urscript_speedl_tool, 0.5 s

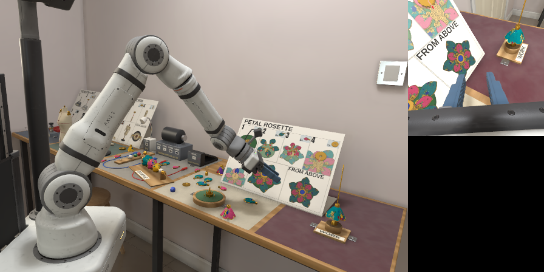R 261 353 935, 83 55 -8, -10 1 -99, 33. Base. Camera 475, 1 23 97, 100 -5 0

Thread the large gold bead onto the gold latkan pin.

speedl(in_tool([-0.096, -0.160, -0.154, 0.27, -0.02, -0.18]), a=5)
rq_move(178)
set_base([0.000, 0.000, 0.000])
